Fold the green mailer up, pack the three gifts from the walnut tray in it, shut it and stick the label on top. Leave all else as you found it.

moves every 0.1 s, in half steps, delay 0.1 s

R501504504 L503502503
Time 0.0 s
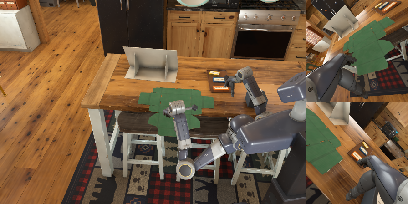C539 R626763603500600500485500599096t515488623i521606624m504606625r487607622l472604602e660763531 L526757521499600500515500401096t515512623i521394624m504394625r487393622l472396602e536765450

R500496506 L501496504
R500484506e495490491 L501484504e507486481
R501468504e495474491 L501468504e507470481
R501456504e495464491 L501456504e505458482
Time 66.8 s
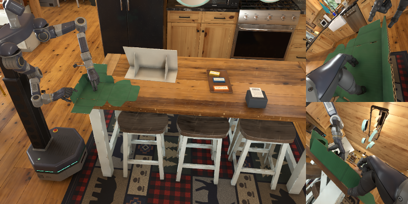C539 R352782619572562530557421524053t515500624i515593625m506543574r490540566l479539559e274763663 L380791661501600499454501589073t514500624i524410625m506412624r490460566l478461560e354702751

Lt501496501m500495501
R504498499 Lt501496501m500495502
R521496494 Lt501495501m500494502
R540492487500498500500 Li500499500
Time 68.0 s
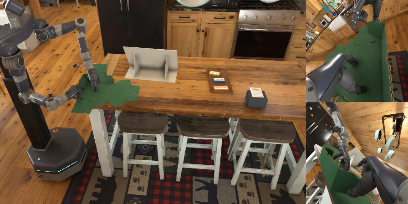C539 R368777626547562563537422550054t514499624i515593625m506543574r490540566l479539559e270781604 L380791661501600500454501589073t515498624i524409625m506411625r490460566l478461560e354702751

R515496548502438499500 Lm501490502
R509498554502434499500t500503501 Lm501490502
R497500557501434498500t501503501
R486504554501440498500 Lt502492501m501489502
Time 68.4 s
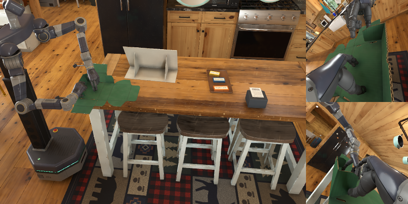C539 R368776637513562577511422561053t514500624i515593625m506543574r490540566l479539559e290771579 L380791661501600499454501589073t515499624i524410625m506411625r490460566l478461560e354702752

R475508546502450499500
R473510537500462500500 Lm500488502
R474510526500476500500t501501500e527490499 Lt501491501
R480508516500486500500 Lm500488502
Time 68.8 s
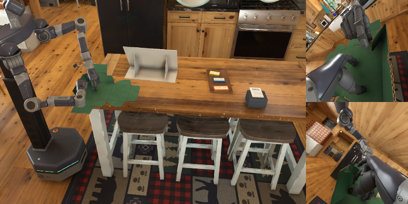C539 R363778645488562578490422561052t514501625i515593625m506543574r490540566l479539559e301767579 L380791661501600499454501589073t515498624i524410625m507411625r490460566l478461560e354702752

R490506507
R494504502t501500500 Lm500488501
Lm500487501
R511496487498508501500
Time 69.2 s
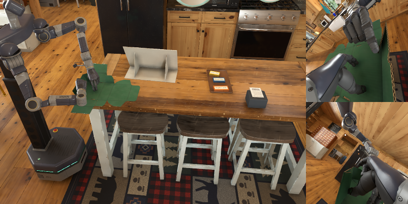C539 R360779648483562577486422561052t515502625i515593625m506543574r490540566l479539559e302767578 L380791662501600499454501589072t515497624i524410625m506410625r490460566l478461560e354702752

R536486459496526501500t501499500
R541478431492546500500
R519478410488560501500 Lm500487501
R486486404492566500500t500499500
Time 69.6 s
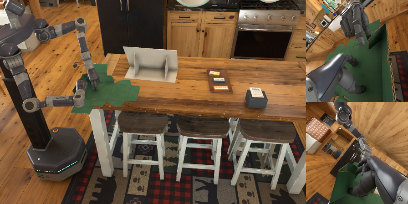C539 R366776637502566575502425566052t515501625i515593625m506543574r490540566l479539559e290770577 L380791662501600499454501589072t515497624i524410625m506410625r490460566l478461560e354702752

R460496407498564499500e376562605
R445506416503560497500e408558663 Lm500486501
R442516425506556498500 Lt502492501
R450530431506552498500
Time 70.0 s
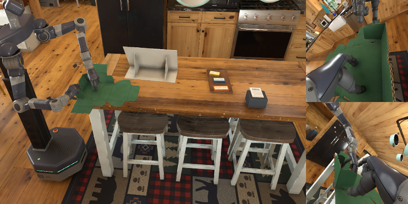C539 R360775619534566567529425560053t515500625i515593625m506543574r490540566l479539559e272779597 L380791662501600499454501589072t514497624i524410625m506410625r490460566l478461560e354702752

R465548435505546496500 Lm501486501
R478560442503538497500e514494579 Lt503493500
R487560454504530499500e501494541
R500546471502520499500e496498516
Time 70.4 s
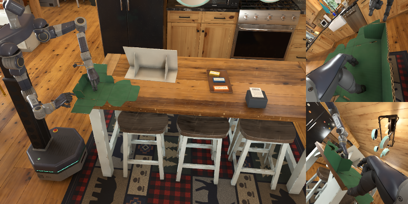C539 R352785604559562551547422541053t515500625i515593625m506543574r490540566l479539559e273780628 L380791662501600500454501589072t515496625i524410625m506409625r490460566l478461560e354702752

R521522486
R537508498
R545502504 Lm500488501
R537490506499498502500
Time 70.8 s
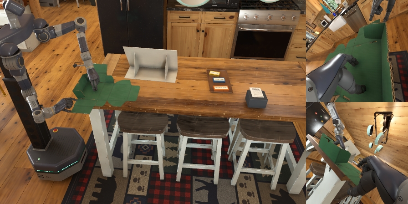C539 R357789602562562548549421538053t515500625i515593625m506543574r490540566l479539559e271781624 L380791662501600499454501589072t515496624i524410625m506409625r490460566l478461560e354702752

R521464509497492505500 Lt502494501
R510440514494484508500
R509428525489470511500
R509424539483458515500t499503500
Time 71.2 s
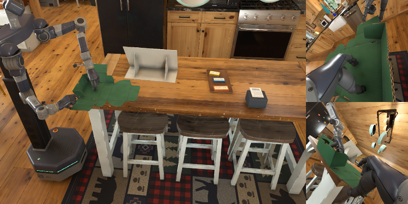C539 R361780605555567551549425545055t516498624i515593625m506543574r490540566l479539559e271781613 L380791662501600499454501589073t515497624i524410625m506409625r490460566l478461560e354702752

R509426556478450517500e524482361
R509434568476446517500t498504500e542466353 Lm501489501
R505446579473446516500t498504500e567452369
R505460586474450511500e583450402
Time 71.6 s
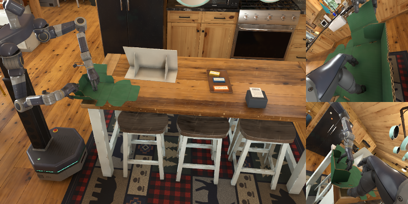C539 R361765618525581553534442574054t515499624i515593625m506543574r490540566l479539559e281774583 L380791662501600499454501589073t515497625i524410625m506409625r490460566l478461560e354702752

R504474582475460507500
R503486563482470503500 Lm501489501
R501496533490482501500
R500500508496492501500
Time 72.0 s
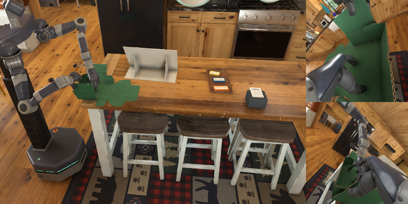C539 R361760633507590542514457589053t514501624i515593625m506543574r490540566l479539559e295767574 L380791662501600499454501589073t515497625i524410625m506409625r490460566l478461560e354702752

Rt500502501 Lt502494500
hold
Rt501502501
hold
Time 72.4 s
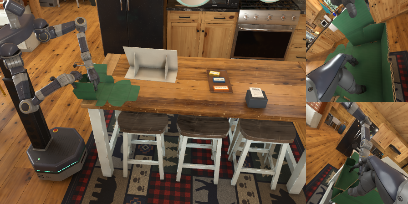C539 R360760634506591542512458590052t514501625i515593625m506543574r490540566l479539559e296766574 L380791662501600499454501589073t515497624i524410625m506409625r490460566l478461560e354702752

hold
Lm500490501
R504504499t501501500 Lt501494501
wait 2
Lm501490501
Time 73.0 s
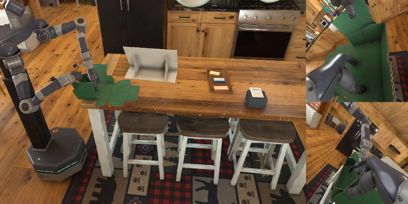C539 R361761634506591542512458590052t515501625i515593625m506543574r490540566l479539559e296766574 L380791661501600499454501589073t515497624i524410625m506409625r490460566l478461560e354702752

Rt500500499
R500502494t500499500i500496499
R495506452t500498500i500489488
R490510403i501487483
R485512388498498501500i501490485e472488473
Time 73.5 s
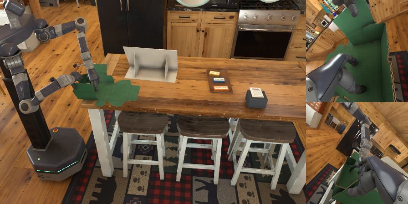C539 R360761627506591542512458590049t515499624i515583619m506543574r490540566l479539559e293766572 L380791662501600499454501589073t515497624i524410625m506409625r490460566l478461560e354702751

R484512397492498502500i502491493
R488510412488500501500t500505500i500500501e485478467
R499508428486500502500t500522500i501492497m500500498r500500498l500500498e490468457
R531504448487500504500t500504500i500496499m501500500r499500500l500499500e519454455
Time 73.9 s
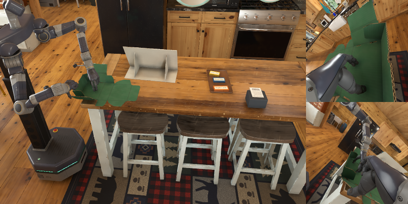C539 R357763608506592538512462592044t515500625i517575609m506543574r490540566l479539559e289763567 L380791661501600499453501589073t515497624i524410625m506409625r490460566l478461560e354702752

R569502466487500504500t500502495i500498499m500500501e555446466
R614500483488500501500t501502487i500499501m500500501r500500501l500500501e592436479 Lm501491501
R644500495488500501500t501509482i500499500e619424496
R644498504490500501500t500510486e620422514
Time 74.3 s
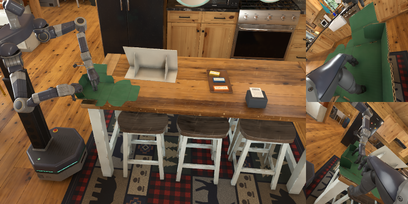C539 R371764599503596529512471595032t516510620i517571608m506543575r490540566l479539559e300752560 L380791661501600500453501589073t515497624i524410625m506409625r490460566l478461560e354702752

R623502509t500508493e602432530 Lt501493500
R586536520497500497500t500504499i501494498m500500499
R554578529t501511498i503486494m500500497r500500497l500500498 Lm500490502
R531610531t501502500i500501501m500501500r500500501l501500500
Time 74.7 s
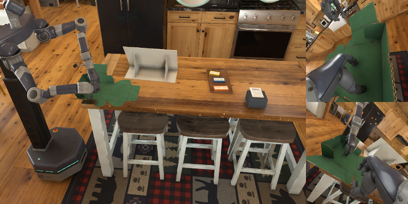C539 R398769602503597524512476596019t516522607i517567606m506543574r490540566l479539559e324739568 L380791661501600499454501589073t515498624i524410625m507409625r490460566l478461560e354702752

R519620530i499506502m500500501r500500501l500500501
R508600521508502498500l500500501 Lt501493501
R500568508520502497500
R498544499524502495500
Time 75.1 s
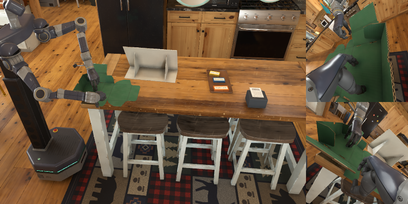C539 R401791607504596528512471595018t517523607i517570607m506544574r490540566l479539560e325746575 L380791662501600499454501589073t515497624i524410625m506409625r490460566l478461560e354702752

R498532499524500495500
R500518506516500498500
R502508514
R504504515
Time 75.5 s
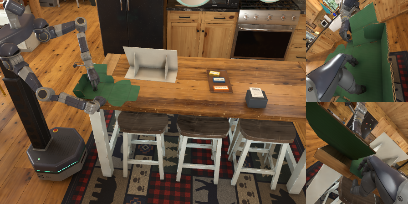C539 R401797609506591542512458590018t517523607i517570607m506544574r490540566l479539560e327747578 L380791661501600499454501589073t515497624i524410625m506409625r490460566l478461560e354702752

R504500515 Lm501491501
R501486512498500501500
R500470508
R500462508
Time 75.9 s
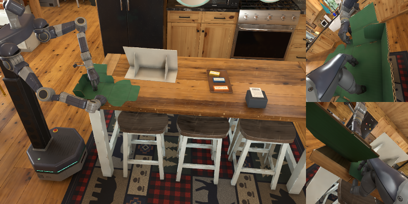C539 R402795612506591541512459590019t517523607i517570607m506544574r490540566l479539560e326748578 L380791661501600499454501589073t515497624i524410625m506409625r490460566l478461560e354702752

R503456510502500499500t500501499 Lt500492500
R503452518508500500500t499501499
R505452526510500499500
R507470540504500499500 Lt500492501
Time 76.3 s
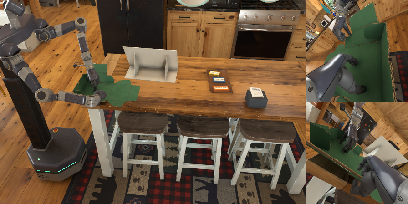C539 R402785616506590544512456589018t517523606i517570607m506544574r490540566l479539560e325748577 L380791661501600499454501589073t515497624i524410625m506409625r490460566l478461560e354702752

R508492552494500502500e504500507
R508504558492500502500
R508504558t500501500
R507510554
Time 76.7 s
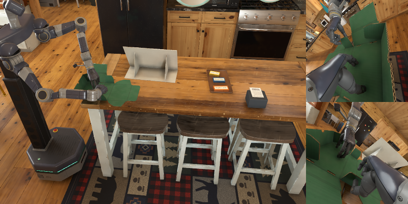C539 R403783627506591541512458590018t516524606i517570607m506544574r490540566l479539560e326749580 L380791661501600499453501588073t515497624i524410625m506409625r490460566l478461560e354702752

R508516552
R507526546
R505534540
R504532528
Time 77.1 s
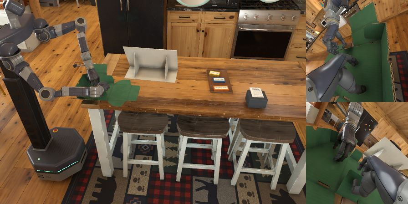C539 R405787638505591541512458590018t516524606i517570607m506544574r490540566l479539560e327751585 L380791661501600499453501588073t515497625i524410625m506409625r490460566l478461560e354702752

R504526515t501500500
R502518506
hold
R497482480 Lm500492502
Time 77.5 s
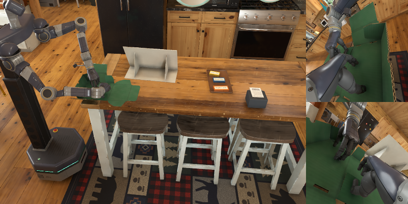C539 R405791641506591541512458590018t517524606i517570607m506544574r490540566l479539560e328751587 L380791661501600499453501588073t515497625i524410625m506409625r490460566l478461560e354702751

R494452456
R491444432t500500501e490484457
R487456423e488484458
R483460440488498501500e490482463
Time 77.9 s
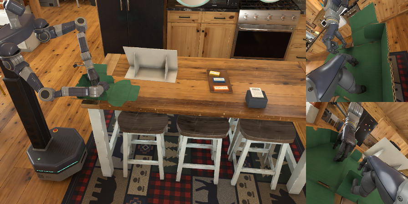C539 R404783633506591541512458590018t517524606i517570607m506544574r490540566l479539560e326750582 L380791661501600499454501589073t515497625i524410625m506409625r490460566l478461560e354702752

R482458466472498504500e497476468
R481452484450500508500e512456470 Lm501492501
R482450495434500510500e529436477 Lt501492500
R490466501450500508500
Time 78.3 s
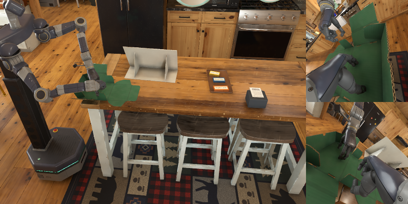C539 R399772623502599515513485598018t517524607i517570607m506543574r490540566l479539560e327740573 L380791661501600499454501589073t515497625i524410625m506409625r490460566l478461560e354702752

R498488501
hold
hold
Rt501502503i503495502m500494501r500495502l502497502
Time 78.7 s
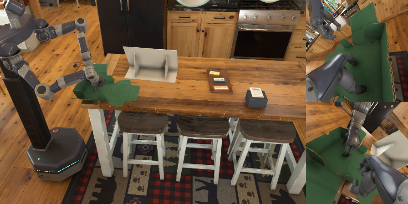C539 R399769622500600499513501599018t517524607i517570607m506543574r490540566l479539560e329738573 L380791662501600499454501589073t515497624i524410625m506409625r490460566l478461560e354702752

Rt502510505i504492503m500499506r499500507l501500507
Ri503492503m499504511r499502510l500502509
Rt500507504i501492502m499505511r499503511l498502509 Lt500492501
Rt500501504i500492502m499506511r499504510l498503509 Lm501493502
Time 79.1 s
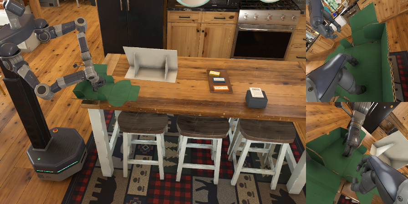C539 R399769622500600500513500599006t519531611i521563610m506542580r490539573l479539566e329738573 L380791661501600499454501589073t515497624i524410625m506409625r490460566l478461560e354702752

Rt499499504i500494502m500507511r499505510l498504509
Rt500498504i500498503m500508510r499506510l499505509
Rt499497504i500502504m500509510r500507510l500506508
Rt500496504i500503504m501510509r500508510l500507508
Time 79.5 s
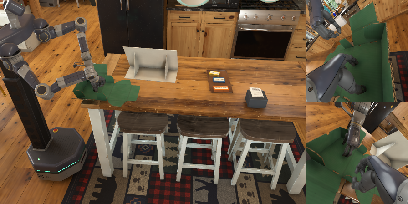C539 R399769622500600500513500599007t518532617i521556614m505552596r488546588l477544579e329738573 L380791661501600499453501589073t515497624i524410625m506409625r490460566l478461560e354702752

Rt499496504i500504504m499511509r500509509l500508507 Lt500491500
Rt500497503i500504503m500512508r500510509l500508507
Rt499496503i500504504m499513507r500511508l500506506
R499502498t499495503i500504503m500514506r500512507l500504505
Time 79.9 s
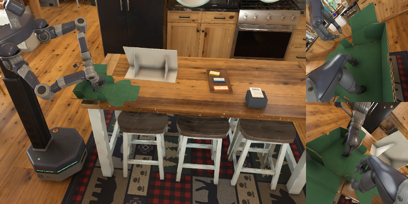C539 R399769622500600500513500599021t517527622i521561619m505566608r488557600l477553588e329738573 L380791661501600499454501589073t515497624i524410625m506409625r490460566l478461560e354702752

R500514500496500501500i500504503m500513505r500513506l500503504
R502528499494500502500i500505503m500509505r500511505l500503504 Lt500491501
R502534501492500500500i500505503m500506504r500508505l500503504
R502536501492500500500i500505502m500505504r500506504l500503504
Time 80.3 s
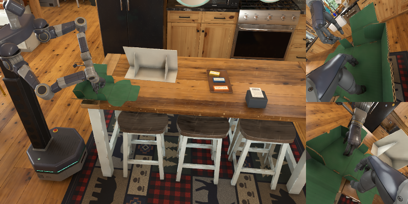C539 R399772622500600498513502599035t516523624i521566623m505580614r488571607l477557593e329738573 L380791661501600499453501589073t515497624i524410625m506409625r490460566l478461560e354702752

R501534502492498502500i500503501m500505504r500505504l501503503
R502532499494498502500m500505504r500505504l501503503
R502520499496500499500m500505503r500505503l500503503
Rm500505503r500505503l500503503
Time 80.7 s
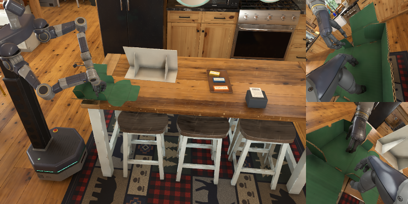C539 R399780623499600492512509599042t516522624i521571625m505587620r488579614l477561599e329740575 L380791661501600499453501589073t515497624i524410625m506409625r490460566l478461560e354702752

R499500498500500500500m500505503r500505503l500503503
Rm500505503r500504503l500503503
Rm500506502r500505503l500504503 Lm501493501
Rm499506502r499505502l500504503
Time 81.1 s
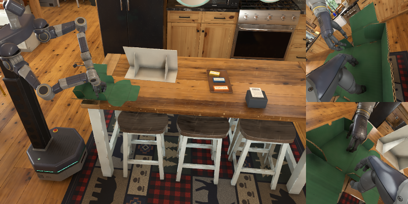C539 R399780623499600491512509599045t516522624i521571625m504594624r488585617l477566603e329740575 L380791661501600499453501589073t515497624i524410625m506409625r490460566l478461560e354702752

Rt500515500i501491501r499506502l500505502
Rt502526497i501482495m500502501r500506502l500505502 Lm500494501
Ri500482494r500505502l499505502
Ri499483493r500505501l499504502
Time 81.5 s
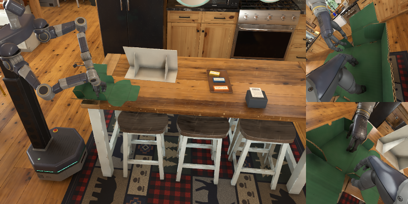C539 R399780623499600491512509599024t517540624i522558623m504599625r488593620l477572606e329740575 L380791661501600499453501588073t515497624i524410625m506409625r490460566l478461560e354702752

Rt501511496i498484491r500505501l499505501
Rt502516493l500505501
Rt502518492i498485492l500505501 Lm501494502
Rt502521491l500504501
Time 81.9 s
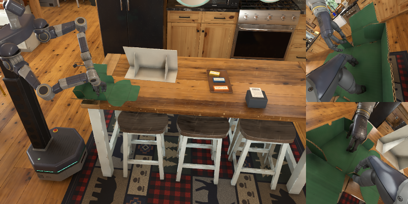C539 R399780623499600491512509599020t517542623i521554621m504599626r488599622l476578608e329740575 L380791661501600499454501589073t515497624i524410625m506409625r490460566l478461560e354702751

Rt502523489l499505501
Rt502524488l499505500
hold
hold
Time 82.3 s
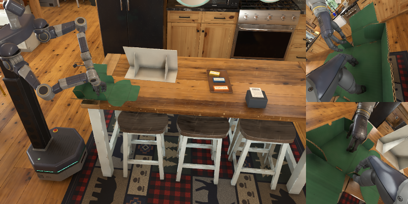C539 R399780623499600491512509599019t517544623i521556621m504599626r488599622l475584609e329740575 L380791661501600499454501589073t515497624i524410625m506409625r490460566l478461560e354702752

R499498498 Lt500492500
R494496500499500498500
R484494502499500496500
R474490505498498494500
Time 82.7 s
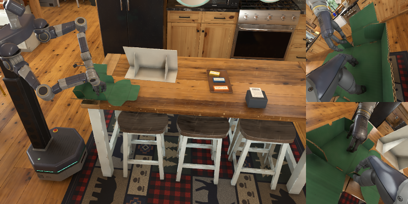C539 R397780623501600490513510599018t516544623i521556622m504599626r488599622l475585608e328741574 L380791661501600499454501589073t515498624i524410625m506409625r490460566l478461560e354702752

R463494508498498492500e471514479 L497524503
R455500508497498490500 Lt499491501
R449508510497498488500
R449516512497498490500 Lt500490501
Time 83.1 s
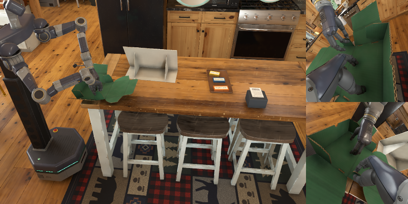C539 R391780623508599488513511599019t515544623i520557622m504599626r488599622l475586608e322744570 L380791661501600499454501589073t514498624i524410625m508409625r490460566l478461560e354702752

R454526513498498494500
R463534510 Lm498494501
R471538506504498501500
R479540500509498502500
